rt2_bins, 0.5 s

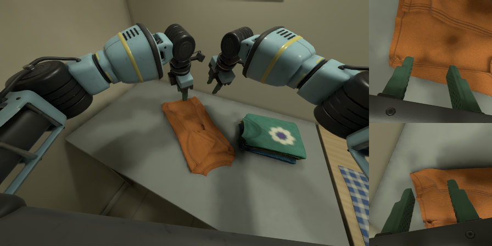R 717 -70 941, 33 18 -93, -82 -44 -37, 46. L 648 61 943, 25 0 -97, -86 -47 -22, 47. Base. Head 6 49. Camera 209 8 1255, 66 7 -75, 10 -99 0

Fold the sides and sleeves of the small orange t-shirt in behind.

0 86 139 118 130 139 76 148 133 141 119 136 131 78 147 128 128 128 128 128
